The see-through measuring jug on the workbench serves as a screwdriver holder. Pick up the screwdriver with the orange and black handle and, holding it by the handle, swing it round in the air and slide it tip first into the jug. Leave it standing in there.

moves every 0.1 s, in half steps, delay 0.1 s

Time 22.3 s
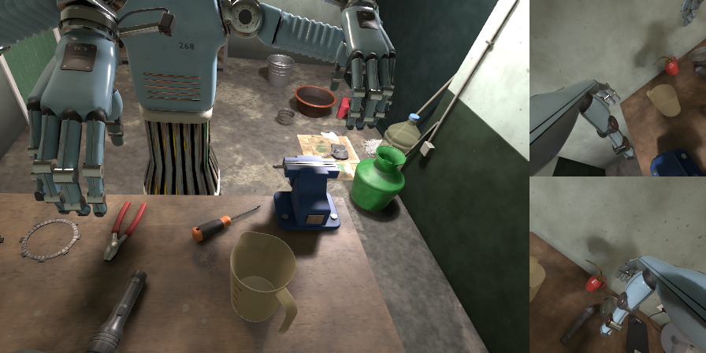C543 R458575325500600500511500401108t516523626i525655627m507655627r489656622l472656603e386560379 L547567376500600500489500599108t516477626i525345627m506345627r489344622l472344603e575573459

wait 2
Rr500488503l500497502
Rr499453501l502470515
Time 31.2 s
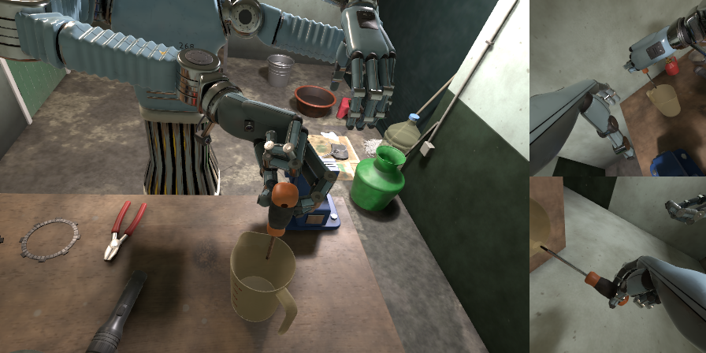C543 R516573316487522403599498486026t517569626i526613628m507610627r490564558l478563551e411552378 L547567376500600500489500599108t516477626i525345627m506345627r489344622l472344603e575573458

hold
hold
R498496501
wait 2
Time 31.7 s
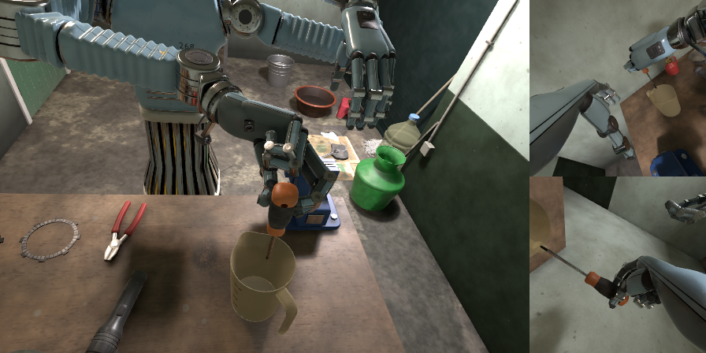C543 R516572316487522403599498486026t517569626i526613628m507610627r490564558l478563551e411552378 L547567376500600500489500599108t516477626i525345627m506345627r489344622l472344603e575573458

hold
R498526501
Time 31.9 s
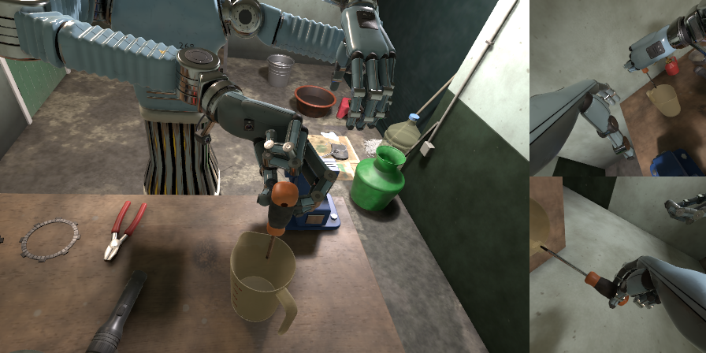C543 R516572316487522403599498486026t517569626i526613628m507610627r490564558l478563551e411552378 L547567376500600500489500599108t516477626i525345627m506345627r489344622l472344603e575573458

R496556499502500499500
R496580499
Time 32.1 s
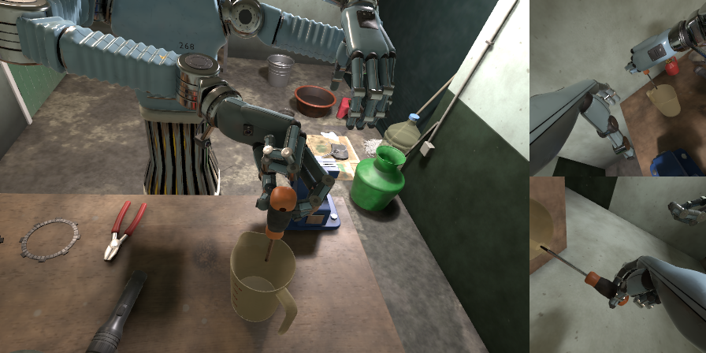C543 R516578316487523403599498486026t517569626i526613628m507610627r490564558l478563551e411557378 L547567376500600500489500599108t516477626i525345627m506345627r489344622l472344603e575573458

R497594499503500501500e504562501
R498602501e506568505
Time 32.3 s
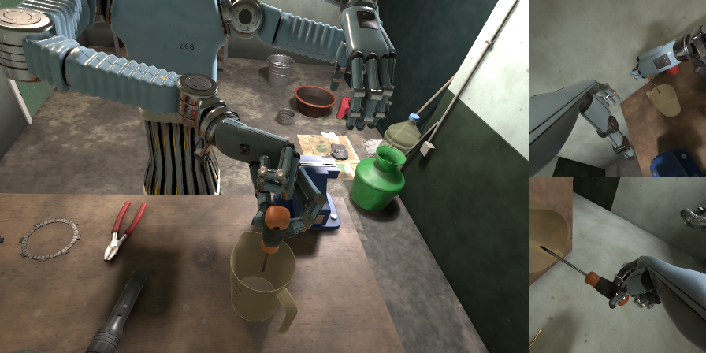C543 R516592316487523404599499486026t517569626i526613628m507610627r490564558l478563551e411564378 L547567376500600500489500599108t516477626i525345627m506345627r489344622l472344603e575573458

R499600503e504572507
R496588501e503566510
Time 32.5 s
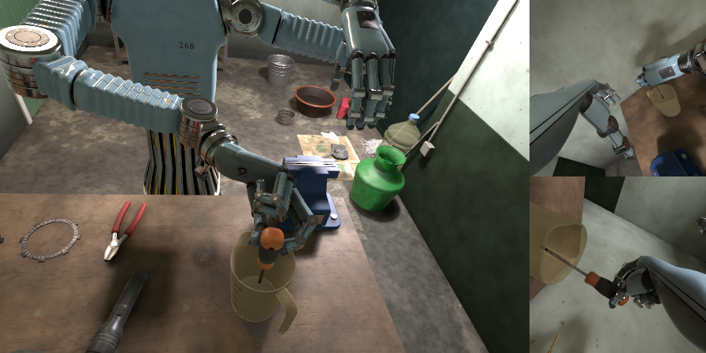C543 R516600316487524404599499486026t517569626i526613628m507610627r490564558l478563551e412572379 L547567376500600500489500599108t516477626i525345627m506345627r489344622l472344603e575573458

R498570501e505554511
R498550501e505536509
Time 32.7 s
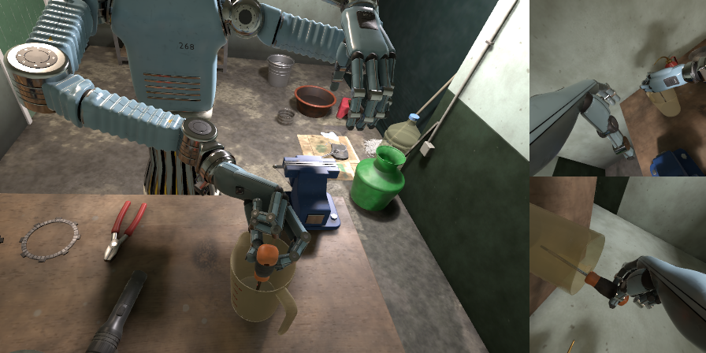C543 R515608316487524404599499486026t517569626i526613628m507610627r490564558l478563551e413578380 L547567376500600500489500599108t516477626i525345627m506345627r489344622l472344603e575573458

R501536502e504526507
R500522500e501516504
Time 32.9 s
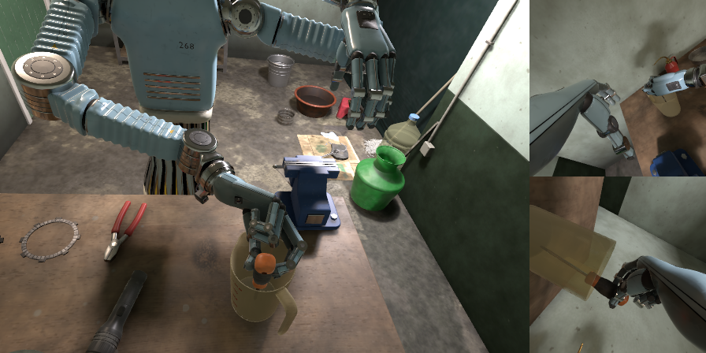C543 R516613316487523404599499486026t517569626i526613628m507610627r490564558l478563551e413581381 L547567376500600500489500599108t516477626i525345627m506345627r489344622l472344603e575573458

R498514501e501510502
Re501504502
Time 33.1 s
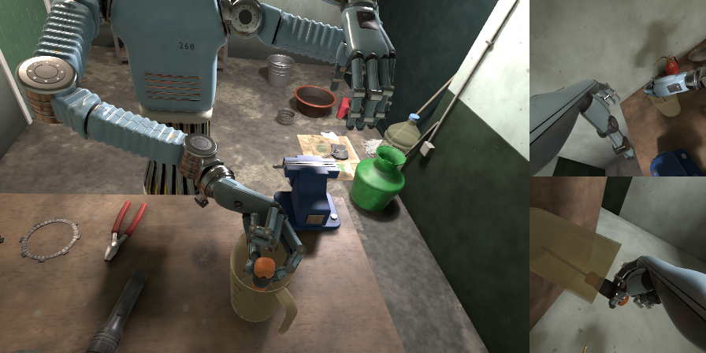C543 R515614316487524404599499486026t517569626i526613628m507610627r490564558l478563551e413583381 L547567376500600500489500599108t516477626i525345627m506345627r489344622l472344603e575573458

hold
hold
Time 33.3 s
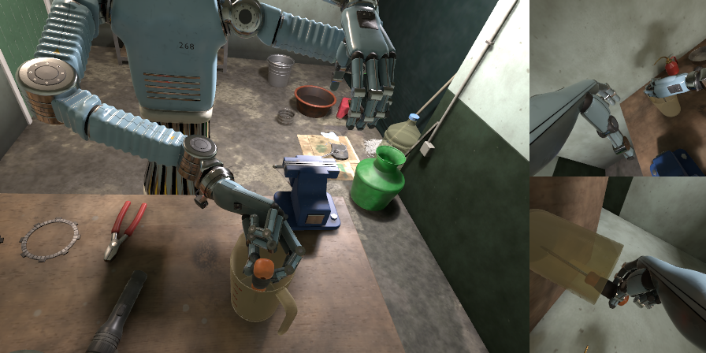C543 R515614316487523404599499486026t517569626i526613628m507610627r490564558l478563551e413583381 L547567376500600500489500599108t516477626i525345627m506345627r489344622l472344603e575573458

hold
R500504500
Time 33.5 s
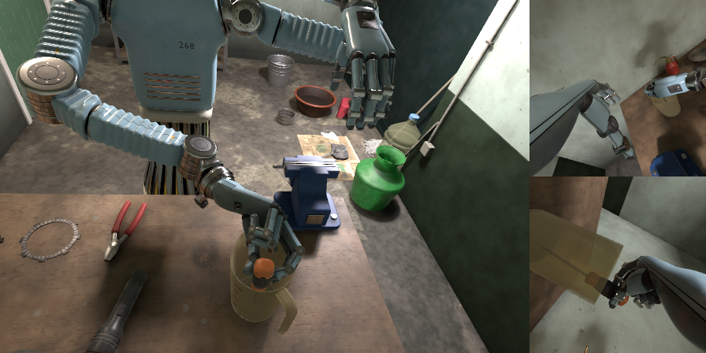C543 R515615316487524404599499486026t517569626i526613628m507610627r490564558l478563551e413583381 L547567376500600500489500599108t516477626i525345627m506345627r489344622l472344603e575573458

R500506500
hold
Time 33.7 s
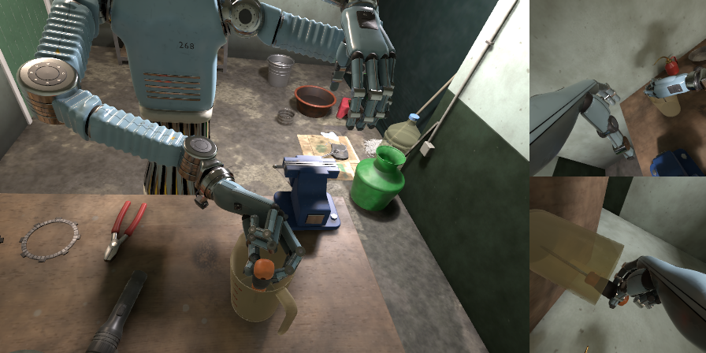C543 R516615316487523404599499486026t517569626i526613628m507610627r490564558l478563551e414583381 L547567376500600500489500599108t516477626i525345627m506345627r489344622l472344603e575573458

R498504501
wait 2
R498502501t501509499i499492499m499493499
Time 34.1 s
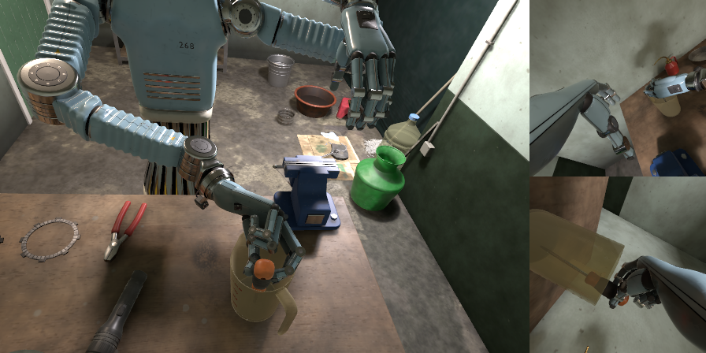C543 R515615316487523404599499486026t516569626i526613628m507610627r490564558l478563551e413583381 L547567376500600500489500599108t516477626i525345627m506345627r489344622l472344603e575573458

R498500501t499500500i500499500m500499500
R498498501t500498500i500502500m500502500
Rt500497501i500504500m501504500
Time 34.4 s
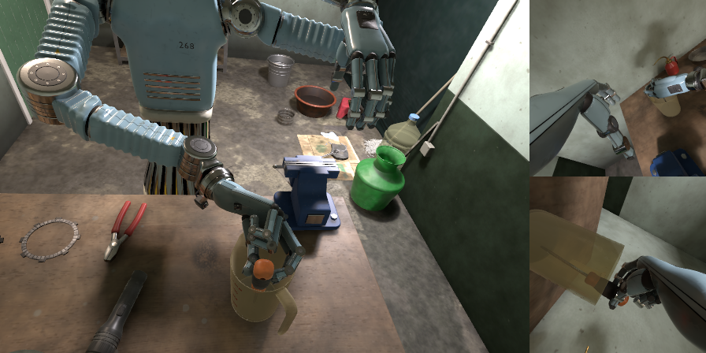C543 R515615316487524404599499486029t516567627i526614628m507611628r490564558l478563551e413583381 L547567376500600500489500599108t516477626i525345627m506345627r489344622l472344603e575573458

R500496508t500490501i500510500m500512500r500500502l500500502
R502490518t500479501i500523499m500524499r500499508l501498507
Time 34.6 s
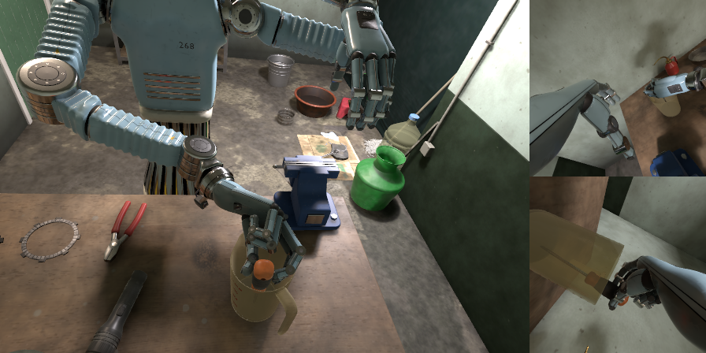C543 R515615316487524404599499486037t516563627i526618628m507615628r490564558l478563551e413583381 L547567376500600500489500599108t516477626i525345627m506345627r489344622l472344603e575573458

R503480530i500515499r500499506l501499505
R505468542t500489500i500507499m500509499r500497506l502499507
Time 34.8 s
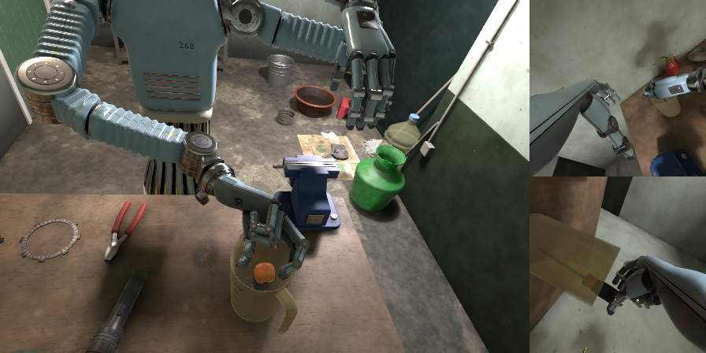C543 R516613320487524404599499486068t516549628i526634628m507633627r491563564l478561556e413582381 L547567376500600500489500599108t516477626i525345627m506345627r489344622l472344603e575573458

R507452556i500499500r500500506l501500505e495468491
R509438562i500499500m500498500r500501506l501499504e499460490
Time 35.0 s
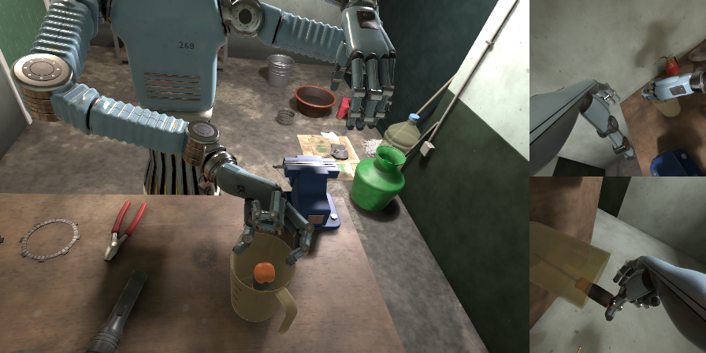C543 R517608326487524404599499487071t516546628i526633627m507634627r491562567l479561560e412579380 L547567376500600500489500599108t516477626i525345627m506345627r489344622l472344603e575573458

R507434556l501500502e504460492
R506436546r500501502l501500502e505460494
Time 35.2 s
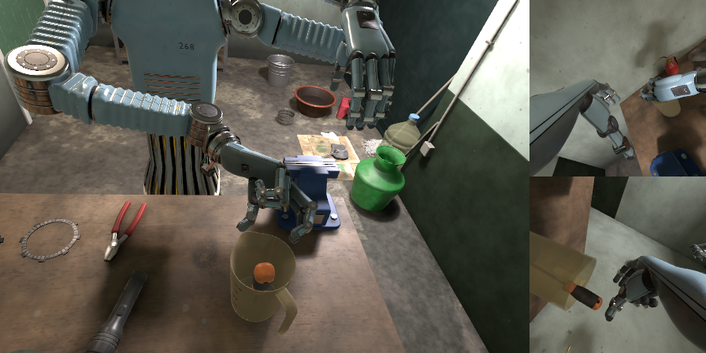C543 R518599333487524404599499487070t516546628i526633627m507633627r491563570l479561562e412574379 L547567376500600500489500599108t516477626i525345627m506345627r489344622l472344603e575573458

R504448534l501500501e505466496
R503464522e508476498
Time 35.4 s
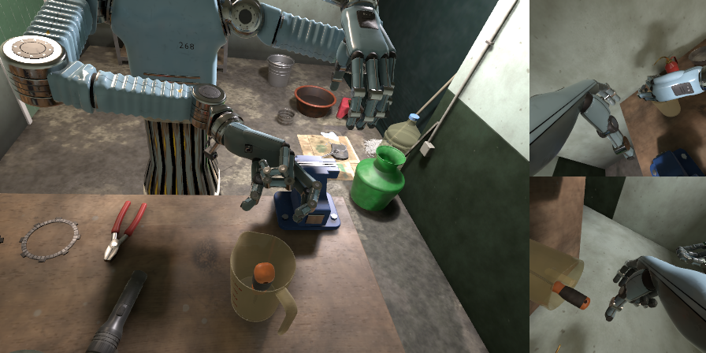C543 R518595336487524404599499487070t516546628i526632627m507633627r491563571l479561563e413570379 L547567376500600500489500599108t516477626i525345627m506345627r489344622l472344603e575573458

R501480510
hold
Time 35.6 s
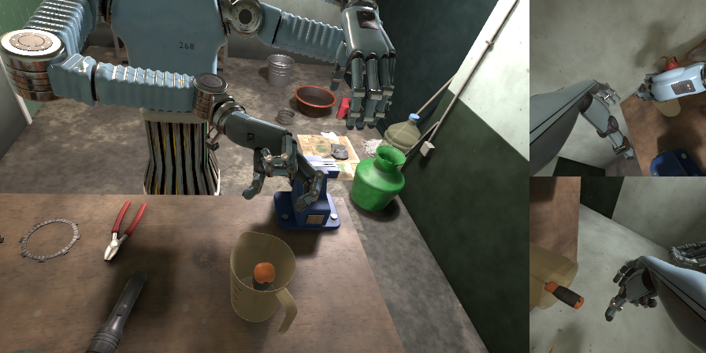C543 R518592337487524404599499486070t516546628i526632627m507633627r491563571l480561563e413569378 L547567376500600500489500599108t516477626i525345627m506345627r489344622l472344603e575573458

hold
hold
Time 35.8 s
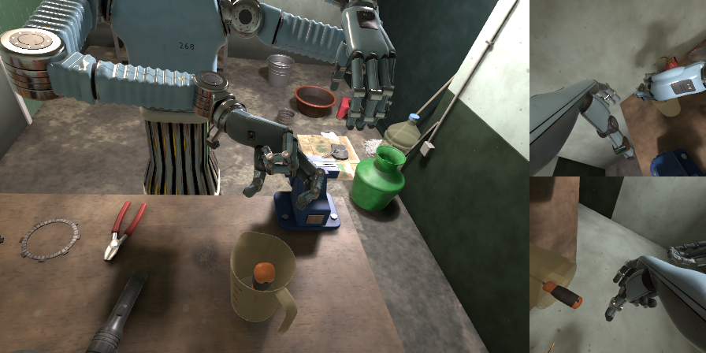C543 R518592337487524404599499486070t516546628i526632627m507633627r491563571l480561563e413569378 L547567376500600500489500599108t516477626i525345627m506345627r489344622l472344603e575573458

hold
hold
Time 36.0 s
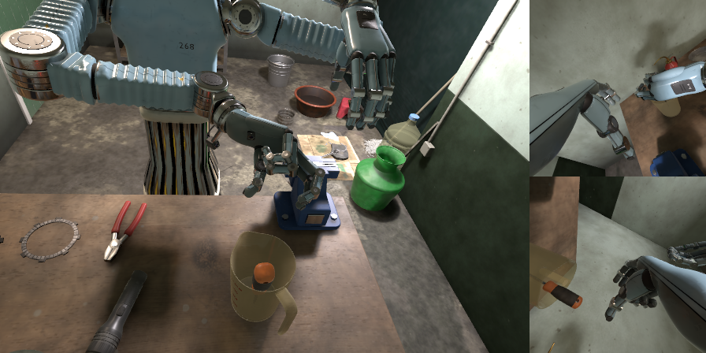C543 R518592337487524404599499486070t516546628i526632627m507633627r491563571l480561563e413569378 L547567376500600500489500599108t516477626i525345627m506345627r489344622l472344603e575573458

R500500500
hold
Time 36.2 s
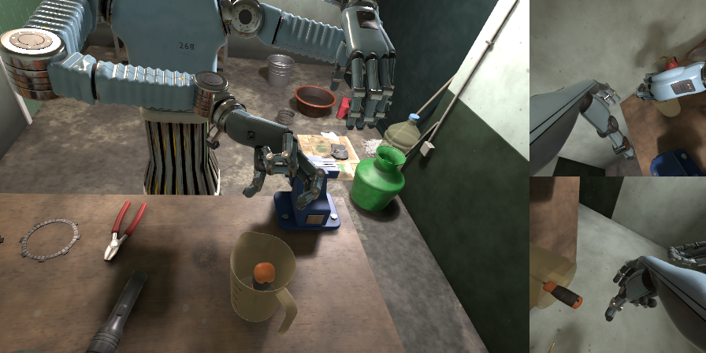C543 R518592337487524404599499486070t516546628i526632627m507633627r491563571l480561563e413569378 L547567376500600500489500599108t516477626i525345627m506345627r489344622l472344603e575573458

hold
hold
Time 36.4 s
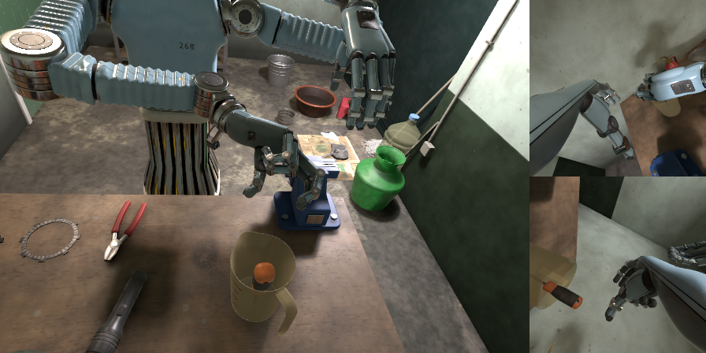C543 R518592337487524404599499486070t516546628i526632627m507633627r491563571l480561563e413569378 L547567376500600500489500599108t516477626i525345627m506345627r489344622l472344603e575573458

done
